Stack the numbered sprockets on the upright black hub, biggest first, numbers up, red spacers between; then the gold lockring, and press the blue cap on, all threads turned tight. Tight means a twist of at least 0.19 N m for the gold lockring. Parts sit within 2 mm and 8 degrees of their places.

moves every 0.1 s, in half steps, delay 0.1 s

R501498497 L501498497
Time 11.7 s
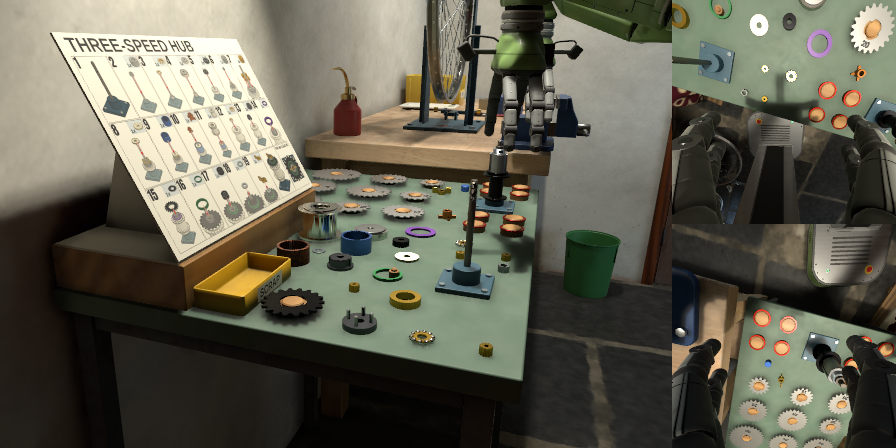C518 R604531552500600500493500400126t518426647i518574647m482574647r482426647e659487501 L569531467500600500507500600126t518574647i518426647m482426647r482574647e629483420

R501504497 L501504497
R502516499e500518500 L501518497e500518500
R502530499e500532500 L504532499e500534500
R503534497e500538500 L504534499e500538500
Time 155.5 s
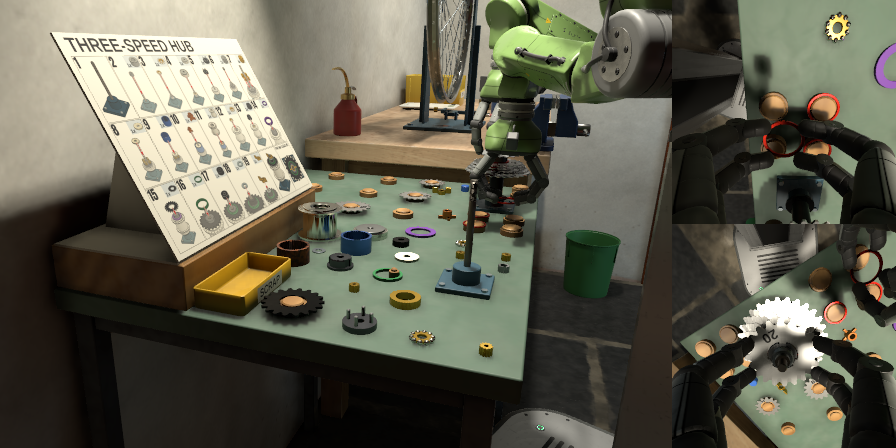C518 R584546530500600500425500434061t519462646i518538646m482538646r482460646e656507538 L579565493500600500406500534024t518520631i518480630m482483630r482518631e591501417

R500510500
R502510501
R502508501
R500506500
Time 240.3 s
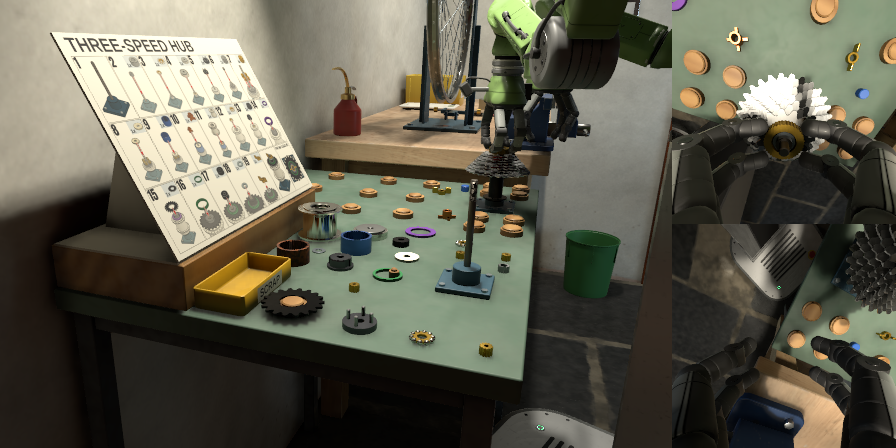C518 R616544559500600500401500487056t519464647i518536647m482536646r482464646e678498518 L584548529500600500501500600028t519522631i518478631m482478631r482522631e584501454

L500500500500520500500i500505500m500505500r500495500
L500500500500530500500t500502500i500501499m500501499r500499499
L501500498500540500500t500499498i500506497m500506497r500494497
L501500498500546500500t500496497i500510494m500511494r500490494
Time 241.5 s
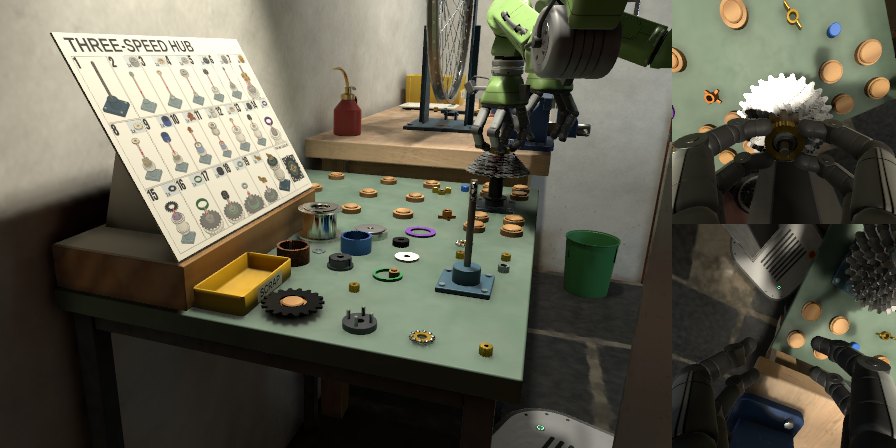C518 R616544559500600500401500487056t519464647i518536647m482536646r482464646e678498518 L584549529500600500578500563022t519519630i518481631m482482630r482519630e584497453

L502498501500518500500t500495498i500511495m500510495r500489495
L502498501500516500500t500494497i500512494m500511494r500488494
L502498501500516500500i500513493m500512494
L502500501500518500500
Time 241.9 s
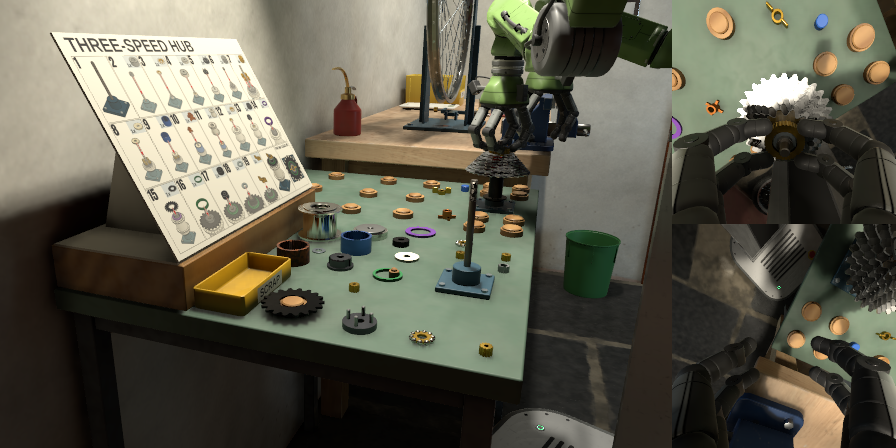C518 R616544559500600500401500487056t519464647i518536647m482536646r482464646e678498518 L584549529500600500586500552022t519519630i518481631m482482630r482518630e584496453

L502498501500530500500
L502498501500542500500
L502498501500550500500
L502498501500552500500
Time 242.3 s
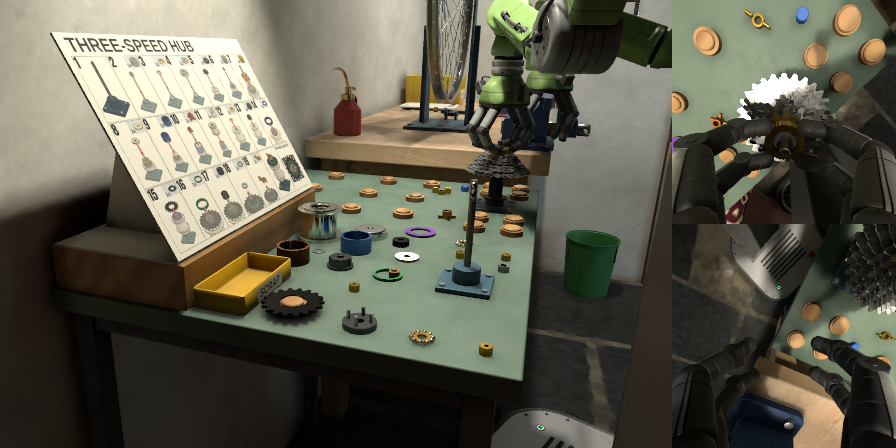C518 R616544559500600500401500487056t519464647i518536647m482536646r482464646e678498518 L584549529500600500595500530022t519519630i518481631m482483631r482518630e584495453

L502500501500550500500
L502500501500550500500
L502498501500550500500
L502498501500550500500
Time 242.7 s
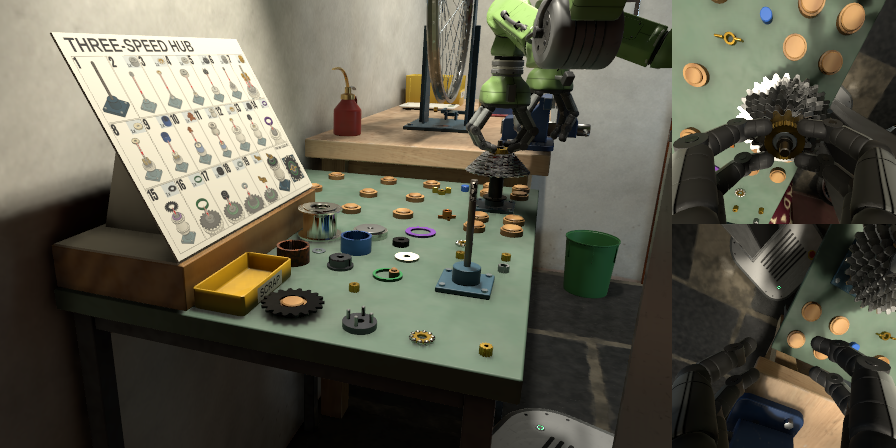C518 R616544559500600500401500487056t519464647i518536647m482536646r482464646e678498518 L584549529500600500600500494022t519519630i518481631m482483630r482518630e584494453

L502500501500552500500
L502498501500550500500
L503498499500532500500
L502500501500494500500
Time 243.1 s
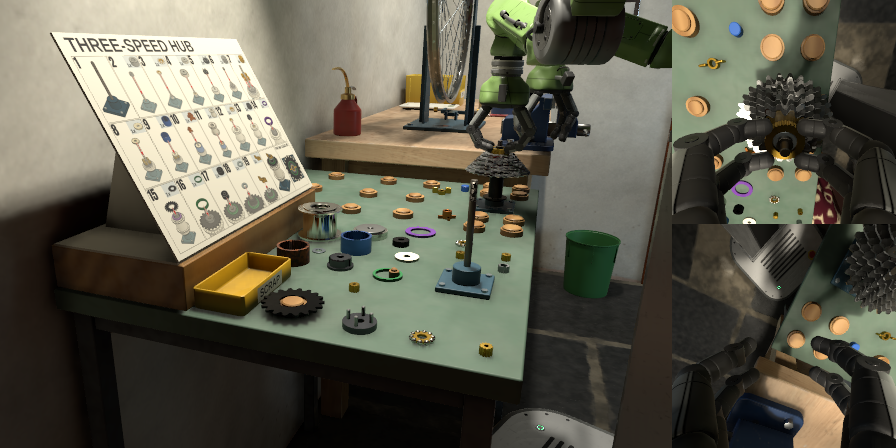C518 R616544559500600500401500487056t519464647i518536647m482536646r482464646e678498518 L584549529500600500592500461022t519519630i518481631m482483631r482518630e584492453

hold
hold
hold
hold
L502500501500520500500
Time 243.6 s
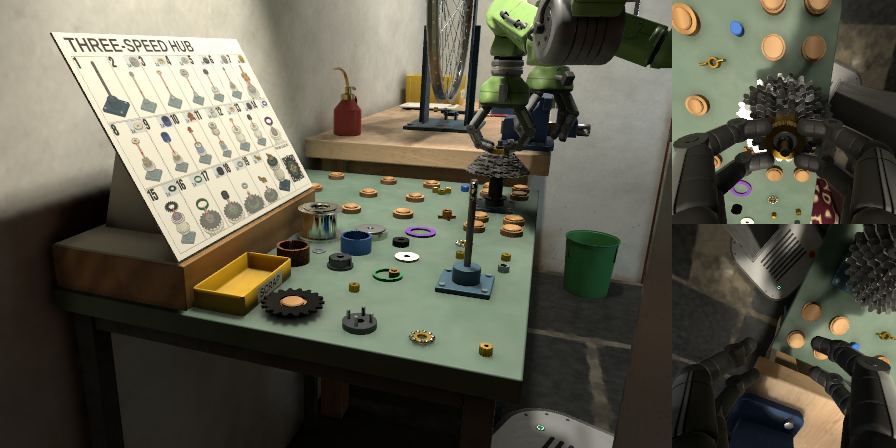C518 R616544559500600500401500487056t519464647i518536647m482536646r482464646e678498518 L584549529500600500594500465022t519519630i518481631m482483630r482518630e584492453

L502500501500538500500
L502500501500530500500
hold
hold
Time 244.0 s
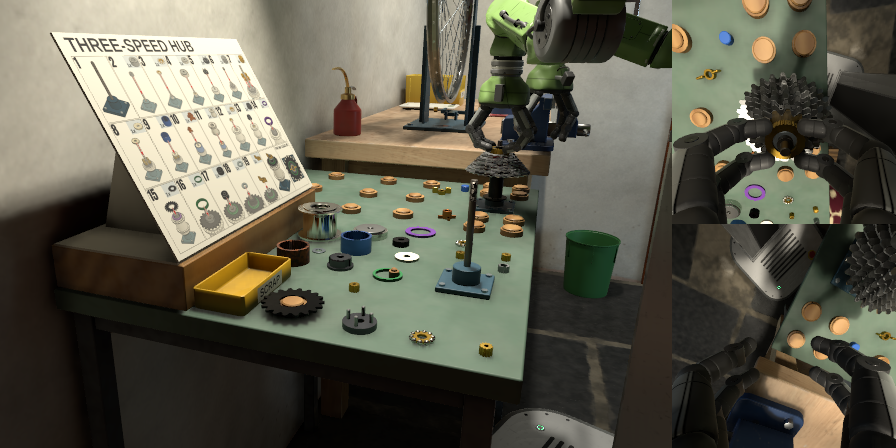C518 R616544559500600500401500487056t519464647i518536647m482536646r482464646e678498518 L584549529500600500587500450022t519519630i518481631m482484630r482519630e584492453

R506486513 Lt499496498i500510495m500508496r500491496
R510474525 L502502501t500499500i500504499m500503499r500497499
R511470528 Lt500501500i500499500m500499500r500501500
R510474525 Lt500501500
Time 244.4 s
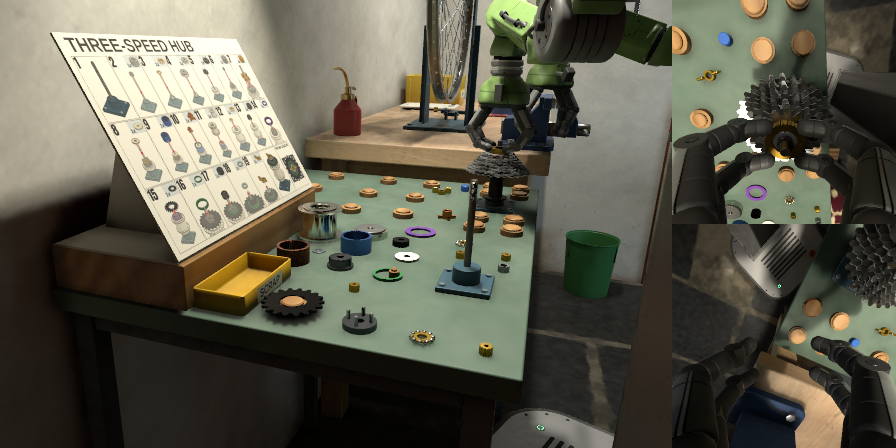C518 R617541562500600500401500487056t519464647i518536647m482536646r482464646e676497517 L584549529500600500587500450022t519519630i518482631m482484630r482519630e584492453

R506484516 L503500499t500502500i500497500m500497500r500502500
R503494507 Lt500503500i500497500m500497500r500503500
L500498500t500505500i500495500m500495500r500505500
L500496500t500503500r500504500
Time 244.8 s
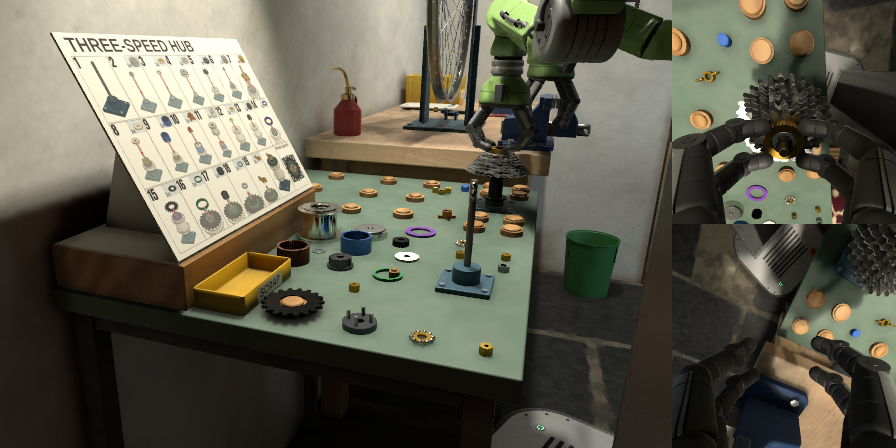C518 R618537565500600500401500487056t519464647i518536647m482536646r482464646e673495516 L584549529500600500586500449026t519521630i518479631m482481630r482520631e584492453

L499488502500494500500i500498500m500496500r500502500
L498480506500482500500
L495480511500460500500t499500500
L495484516500438500500m500499500
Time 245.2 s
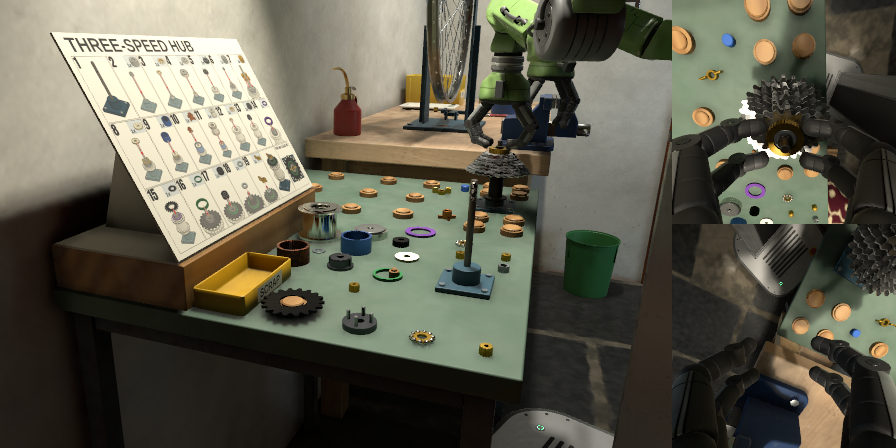C518 R618537565500600500401500487056t519464647i518536647m482536646r482464646e673495516 L584546530500600500589500454032t519524630i518476631m482477630r482524631e584491454

L494488520500424500500
L493488522500418500500
L493488522500418500500
L492490521500418500500
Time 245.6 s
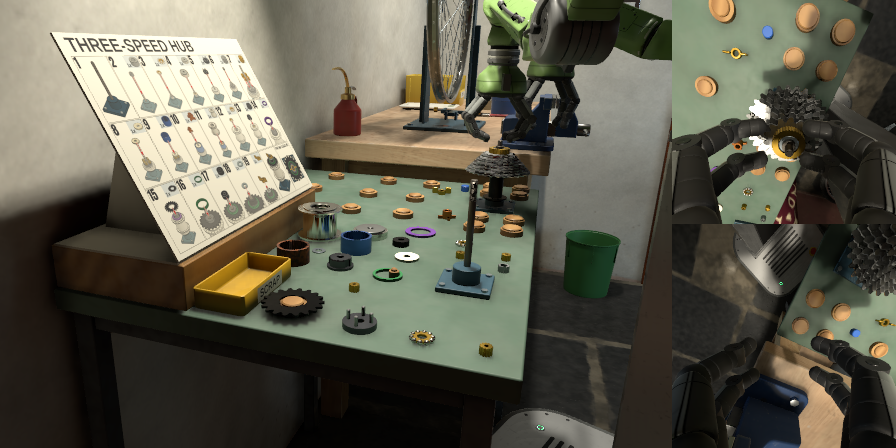C518 R618537565500600500401500487056t519464647i518536647m482536646r482464646e673495516 L583543534500600500600500502032t518524630i518476631m482476630r482524631e584493458

L493492522500418500500
L492492523500418500500
L493496526500418500500
L491500525500420500500
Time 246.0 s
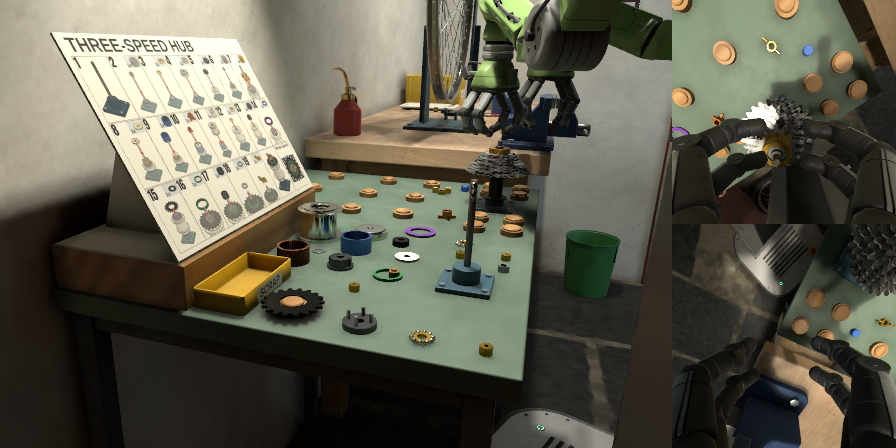C518 R618537565500600500401500487056t519464647i518536647m482536646r482464646e673495516 L581542539500600500581500558032t518524630i518476631m482476630r482524631e584495464

L491500525500420500500
L492502523500418500500
L493506522500418500500
L493508522500418500500
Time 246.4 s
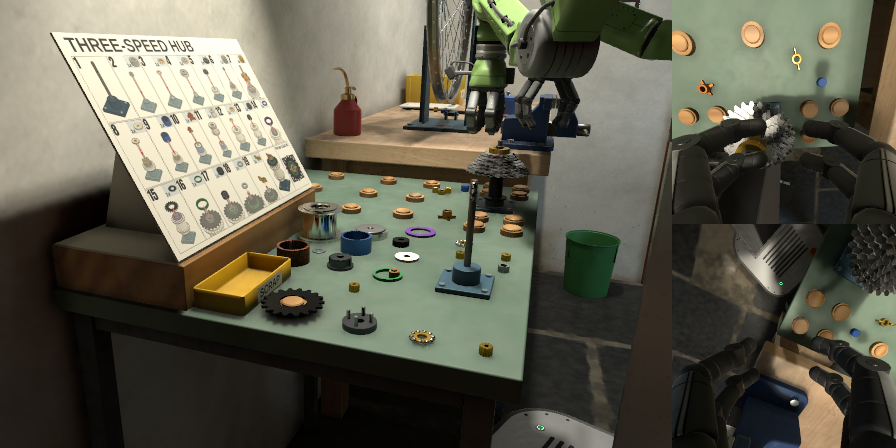C518 R618537565500600500401500487056t519464647i518536647m482536646r482464646e673495516 L579542544500600500535500594032t518524630i518476631m482476630r482524631e583498470

L493510522500420500500
L493514522500420500500
L492524523500418500500
L493530526502418501500
